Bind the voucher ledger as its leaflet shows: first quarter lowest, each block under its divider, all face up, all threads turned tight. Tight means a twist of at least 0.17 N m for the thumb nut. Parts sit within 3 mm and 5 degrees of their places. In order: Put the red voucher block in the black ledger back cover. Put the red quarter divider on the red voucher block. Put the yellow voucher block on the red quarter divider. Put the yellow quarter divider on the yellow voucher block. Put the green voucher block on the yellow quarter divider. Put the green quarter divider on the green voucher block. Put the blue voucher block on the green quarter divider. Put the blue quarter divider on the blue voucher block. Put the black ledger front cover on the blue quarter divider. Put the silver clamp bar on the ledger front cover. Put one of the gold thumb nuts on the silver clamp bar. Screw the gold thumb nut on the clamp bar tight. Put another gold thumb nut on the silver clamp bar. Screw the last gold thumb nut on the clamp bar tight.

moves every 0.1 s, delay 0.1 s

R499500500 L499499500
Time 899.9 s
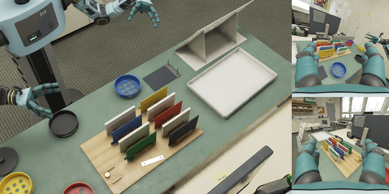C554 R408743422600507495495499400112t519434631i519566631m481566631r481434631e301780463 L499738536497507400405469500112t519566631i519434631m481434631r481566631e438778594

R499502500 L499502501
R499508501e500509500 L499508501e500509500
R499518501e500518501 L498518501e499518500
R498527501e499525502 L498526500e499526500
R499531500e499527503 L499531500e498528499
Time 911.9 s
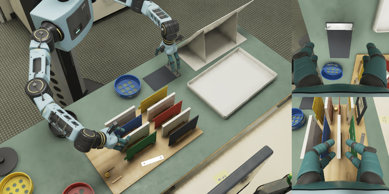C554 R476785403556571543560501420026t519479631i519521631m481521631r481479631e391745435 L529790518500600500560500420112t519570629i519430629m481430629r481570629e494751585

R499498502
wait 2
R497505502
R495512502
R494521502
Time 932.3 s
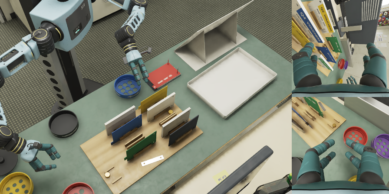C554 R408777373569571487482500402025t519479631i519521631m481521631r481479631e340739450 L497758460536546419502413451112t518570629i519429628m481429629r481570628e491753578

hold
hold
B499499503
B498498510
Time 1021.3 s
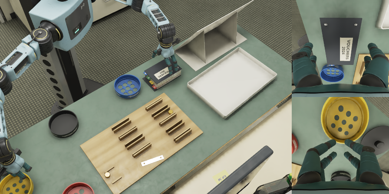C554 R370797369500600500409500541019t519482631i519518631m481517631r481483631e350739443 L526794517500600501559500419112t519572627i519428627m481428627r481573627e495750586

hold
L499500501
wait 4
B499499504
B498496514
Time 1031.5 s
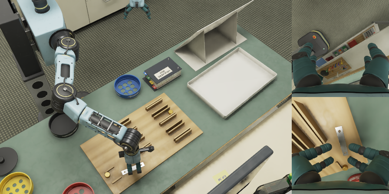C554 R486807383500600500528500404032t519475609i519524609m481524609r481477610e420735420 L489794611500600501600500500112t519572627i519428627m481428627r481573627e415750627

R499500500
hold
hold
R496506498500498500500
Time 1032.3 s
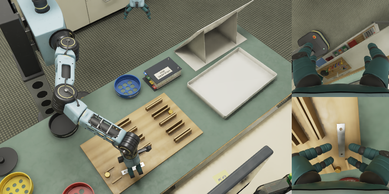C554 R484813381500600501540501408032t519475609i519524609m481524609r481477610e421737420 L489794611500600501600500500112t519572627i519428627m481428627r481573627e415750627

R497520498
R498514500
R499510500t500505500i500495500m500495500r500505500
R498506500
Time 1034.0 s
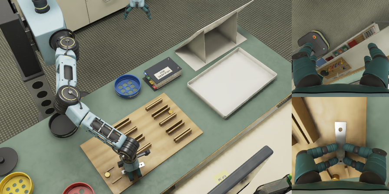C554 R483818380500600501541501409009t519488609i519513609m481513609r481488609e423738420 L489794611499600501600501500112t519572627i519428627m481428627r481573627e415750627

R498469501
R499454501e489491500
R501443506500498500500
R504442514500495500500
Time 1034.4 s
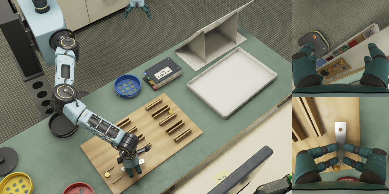C554 R484806381500600500542500409009t519488609i519513609m481513609r481488609e419735420 L489794611499600501600501500112t519572627i519428627m481428627r481573627e415750627

R511455534500488500500
R517470552500481500500
R522485567500476500500
R524493572501474500500
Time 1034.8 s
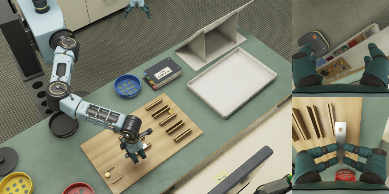C554 R490793398500600499561499420009t519488609i519514609m481513609r481488609e416731420 L489794611499600501600501500112t519572627i519428627m481428627r481573627e415750627

R525497575501473500500
R524498575501473500500
R524498576501473500500
R524498576501473500500
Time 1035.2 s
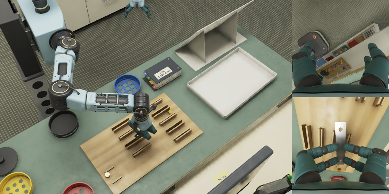C554 R499793423500600499582499443009t519488609i519514609m481513609r481488609e421731420 L489794611500600501600500500112t519572627i519428627m481428627r481573627e415750627

R525498576501473500500
R525498575501473500500
R525498575501473500500
R524498575501473500500
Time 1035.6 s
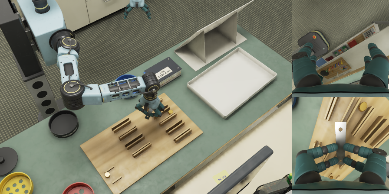C554 R509792448500600499596500472009t519488609i519514609m481513609r481488609e434734423 L489794611500600501600500500112t519572627i519428627m481428627r481573627e415750627

R524497575501473500500
R524497574501474500500
R524497574501474500500
R524498574501474499500
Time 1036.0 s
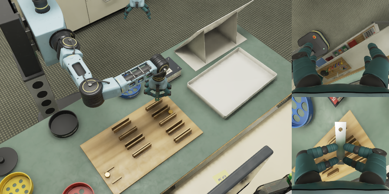C554 R518792473499600500600501503009t519488609i519514609m481513609r481488609e452739430 L489794611500600501600500500112t519572627i519428627m481428627r481573627e415750628

R524498574501473499500e550515542
R524498575501473499500t500503498r500503499e547512548
R524497574500473499500
R524497574500474499500
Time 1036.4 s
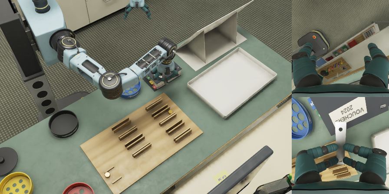C554 R526791495499600500595501530009t519488609i519513609m481513609r481488609e468744446 L489794611500600501600500500112t519572627i519428627m481428627r481573627e415750628

R524498574500474499500
R523501570500475499500
R516507552500481499500
R509513531500489498500
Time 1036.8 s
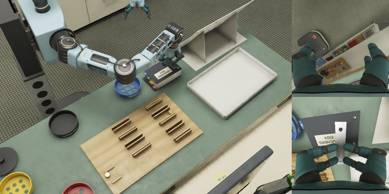C554 R534792518498600499583502556009t519488609i519514609m481513609r481488609e479746467 L489794611500600501600500500112t519572627i519428627m481428627r481573627e415750628

R503515512501495498500
R500512502
R499508500
R499505500
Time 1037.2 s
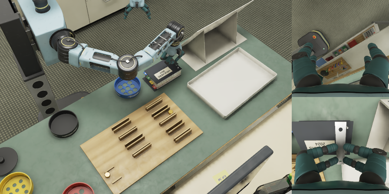C554 R536797521499600500580500560009t519488609i519514609m481513609r481488609e480748469 L489794611500600501600500500112t519572627i519428627m481428627r481573627e415750628

hold
hold
hold
hold
hold
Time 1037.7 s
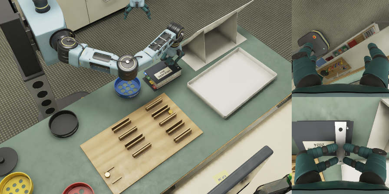C554 R536797521500600500580500560009t519488609i519514609m481513609r481488609e480748469 L489794611500600501600500500112t519572627i519428627m481428627r481573627e415750628

R501502501
R503505502
R505509504
R507512504499500499500
R507512504
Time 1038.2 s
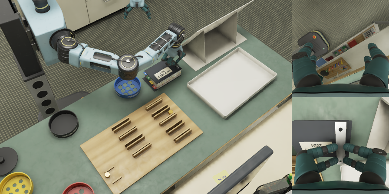C554 R538800522500600500580500559009t519488609i519514609m481513609r481488609e480749471 L489794611500600501600500500112t519572627i519428627m481428627r481573627e415750628

R506510504
R503509503
R500508501
R499508500
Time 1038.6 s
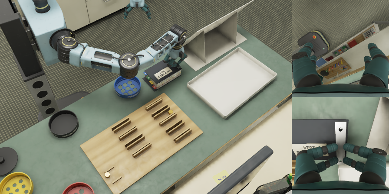C554 R540805523500600499580500559009t519488609i519514609m481513609r481488609e481750474 L489794611500600501600500500112t519572627i519428627m481428627r481573627e415750628

R498507500
R499506501
R498504501t500502498i500497499
R498502500t500501499i500499499m500499499r500501499
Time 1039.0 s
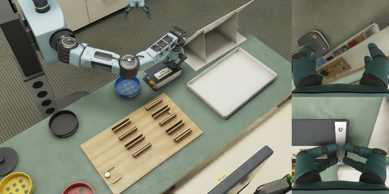C554 R540807523500600499580500560009t519488609i519514609m481513609r481488609e481751474 L489794611500600501600500500112t519572627i519428627m481428627r481573627e415750628

Rt500499500i500501500m500501500r500499500
Rt500497500i500504500m500504500r500496500
R499497500t500494500i500506500m500506500r500494500
R499490501t500489500i500510500m500510500r500489500
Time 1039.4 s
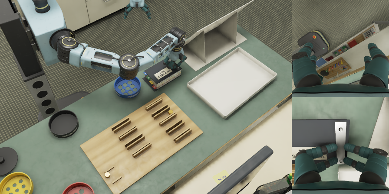C554 R540807523500600499580500559018t519483609i519518609m481518609r481484609e481751474 L489794611500600501600500500112t519572627i519428627m481428627r481573627e415750628

R499480500t500494500i500504500m500505500r500494500e502490502
R498468496t500492501i500507501m500507501r500492501
R498461489501499501500
R497469468501497501500t500496501i500504501
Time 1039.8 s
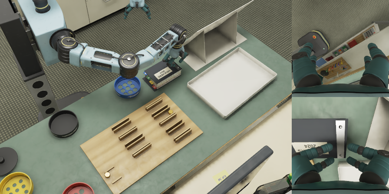C554 R540797521500600500580500560034t519475610i519525610m481525610r481475610e481748472 L489794611500600501600500500112t519572627i519428627m481428627r481573627e415750628

R497483447500495501500t500499501
R496495431500493500500
R495500425500493500500
R495501424500493500500
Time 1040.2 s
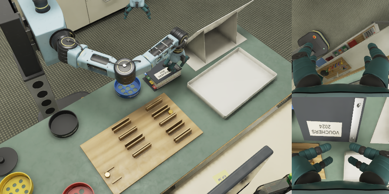C554 R538794502500600501576499565035t519474610i519526610m481526610r481474610e475746457 L489794611499600501600501500112t519572627i519428627m481428627r481573627e415750628

R495501424499493501500
R495501425499493501500
R495501425499493500500
R495501425499493500500
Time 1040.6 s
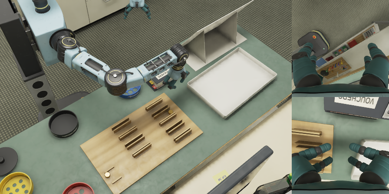C554 R537795473500600501569500572035t519474610i519526610m481526610r481474610e467745444 L489794611500600501600500500112t519572627i519428627m481428627r481573627e415750628

R495503427499493500500
R496509439499495500500
R497515456499496500500
R498518476
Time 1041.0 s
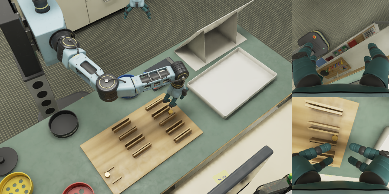C554 R536799453500600500565500576035t519474610i519526610m481526610r481474610e461743437 L489794611500600501600500500112t519572627i519428627m481428627r481573627e415750628

R498517489
R498511497
R498505500
hold
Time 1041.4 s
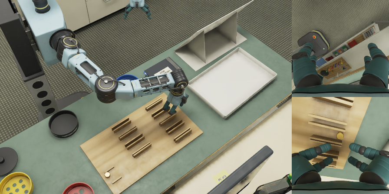C554 R535803451500600500564500577035t519474610i519526610m481526610r481474610e460744437 L489794611500600501600500500112t519572627i519428627m481428627r481573627e415750628

hold
Ri500501501m500501501r500499501
Rt500495507i500505507m500505507r500495507
Rt500483517i500518517m500518517r500482517
Rt500470519i500531519m500531519r500469519
Rt500467512i500530514m500530514r500470514
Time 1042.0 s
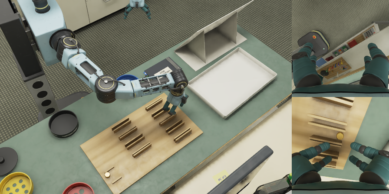C554 R535803451500600500564501577057t519463623i519536622m481536622r481464622e460744437 L489794611500600501600500500112t519572627i519428627m481428627r481573627e415750628

Ri500524506m500524506r500476506
Ri500513501r500487501
Rt500497500
hold
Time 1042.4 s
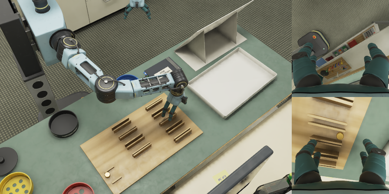C554 R535803451500600500564501577112t519435631i519565631m481565631r481435631e460744437 L489794611500600501600500500112t519572627i519428627m481428627r481573627e415750628

Rt500506500i500494500m500494500r500506500
R499500500t500513500i500488500m500488500r500512500
R499501500t500512500i500488500r500512500
R498502500t500512500i500489500m500490500r500511500
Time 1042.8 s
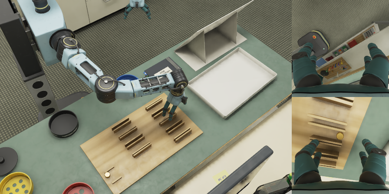C554 R535803451500600500564500577092t519447631i519554631m481555632r481446631e460744437 L489794611500600501600500500112t519572627i519428627m481428627r481573627e415750628

R498503500t500512500i500489500m500490500r500511500
R498504500t500512500i500489500m500490500r500511500
R499504500500499500500t500512500i500489500m500490500r500511500
R499504501t500512500i500489500m500490500r500511500
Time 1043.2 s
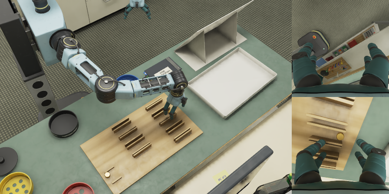C554 R535805451500600500564501577068t519460631i519544631m481545632r481456631e460744437 L489794611500600501600500500112t519572627i519428627m481428627r481573627e415750628

R498504500t500512500i500489500m500490500r500511500
R498504500t500511500i500489500m500489500r500512500
R498504500t500505500i500489500m500489500r500511500
R498504500t500503500i500495500m500490500r500505500
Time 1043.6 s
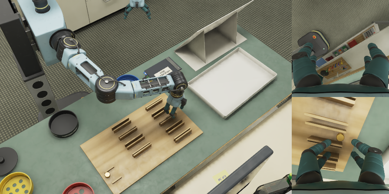C554 R535806451500600500564501577042t519473631i519531632m481533632r481469631e460745437 L489794611500600501600500500112t519572627i519428627m481428627r481573627e415750628

R498503500500499500500i500495500m500494500r500505500
Rt500503499i500496499m500497499r500504499
Rt500506499i500490498m500493498r500510498
Rt500501500i500499500m500498500r500501500
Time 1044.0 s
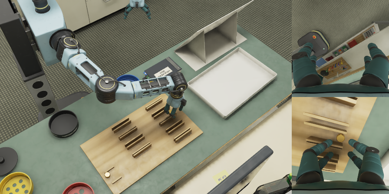C554 R535807451499600500563501578030t519477630i519523631m481525631r481477630e460745437 L489794611500600501600500500112t519572627i519428627m481428627r481573627e415750628

Rt500498500i500501500
hold
Rm500501500
R499500501
R499502502
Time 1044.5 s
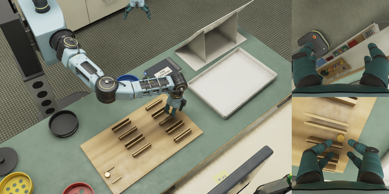C554 R535807451499600500563501578036t519474631i519526631m481526631r481474631e460745437 L489794611500600501600500500112t519572627i519428627m481428627r481573627e415750628

R499505502
R498509501
R498512500
R498514500
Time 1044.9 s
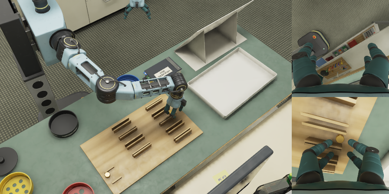C554 R535810452499600500563501578036t519474631i519526631m481526631r481474631e460745437 L489794611500600501600500500112t519572627i519428627m481428627r481573627e415750628

R499513500
R499510500
R499507500
hold
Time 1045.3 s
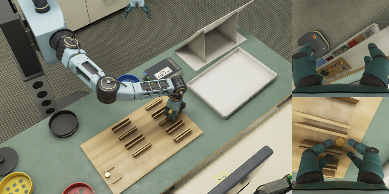C554 R535814451499600500563501578036t519474631i519526631m481526631r481474631e461746438 L489794611500600501600500500112t519572627i519428627m481428627r481573627e415750628

Rt500510500i500495500m500495500r500505500
R498500501500501500500
Rt500504500m500495500r500506500
R498500500500500500500t500498500i500495500m500494500r500506500
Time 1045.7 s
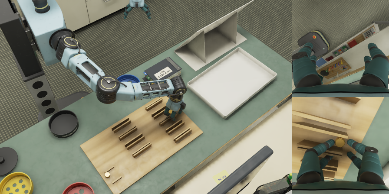C554 R535815452500600500563500577024t519482631i519522631m481525631r481478631e461746438 L489794611500600501600500500112t519572627i519428627m481428627r481573627e415750628

R498497500i500495500r500505500
R498492500m500494499
R498483500m500493499
R498471500t500505498i500493497m500492497r500508497
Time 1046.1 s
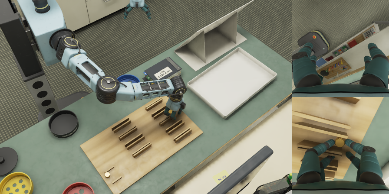C554 R535813451500600500563500578023t519479631i519518631m481520631r481483631e460746437 L489794611499600501600501500112t519572627i519428627m481428627r481573627e415750628

R499458504500496500500t500509498i500488496m500488496r500513495
R500446512500488500500t500510497i500487495m500488495r500515494
R502449528500473500500t500509497i500488495m500488495r500512494e511493509
R504465547500455500500t500497502i500508503m500507503r500490503e517497516
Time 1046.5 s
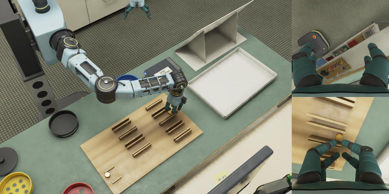C554 R536797455500600500553500585000t519489628i519505626m481508627r481495627e461743437 L489794611500600501600500500112t519572627i519428627m481428627r481573627e415750628

R505482562500440501500e523499524
R506492569500432501500r500490504e525504530
R506495571500429500500r500495502e526504533
R505496571500429500500
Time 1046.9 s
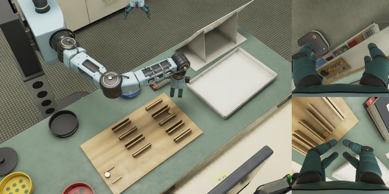C554 R538793473499600500492500600015t519484631i519515630m481515630r481485630e468744446 L489794611499600501600501500112t519572627i519428627m481428627r481573627e415750628

R503496570500429499500
R501496567500429500500
R498496564501429500500
R496496563501429500500
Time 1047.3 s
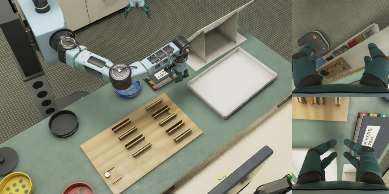C554 R540792497500600499421500561016t519484631i519516631m481516631r481484631e476745458 L489794611500600501600500500112t519572627i519428627m481428627r481573627e415750628

R496496562501429499500e515498539
R496496562501429499500e513495541
R496500553500439499500
R496508539500455499500
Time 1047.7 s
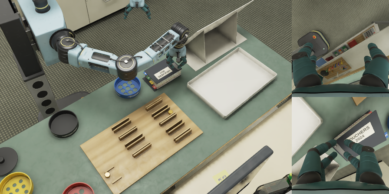C554 R540791518500600500402500482016t519484631i519516631m481516631r481484631e481744471 L489794611500600501600500500112t519572627i519428627m481428627r481573627e415750628

R497513523500473499500
R498513510
R498509503501496500500
R498506500
